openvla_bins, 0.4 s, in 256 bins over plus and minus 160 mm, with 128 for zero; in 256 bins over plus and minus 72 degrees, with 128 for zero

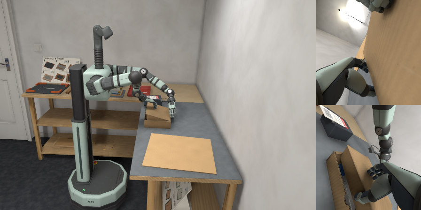R -61 28 1857, 11 88 46, 88 -31 37, 64, tips 12 3 104, 17 79 105, 3 79 105, -11 75 102. L 114 90 1868, 15 98 16, 5 -17 99, 49, tips 12 -8 104, 20 -70 105, 5 -70 105, -9 -34 56. Base. Camera 831, 5 -92 -38

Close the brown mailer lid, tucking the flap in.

115 135 132 117 119 147 148 131 133 128 127 124 128 128 127 128 128 126 128 128 128 128 128 128 128 158 128 128 128 128 128 128 128 128 128 128 128 128 128 128 128
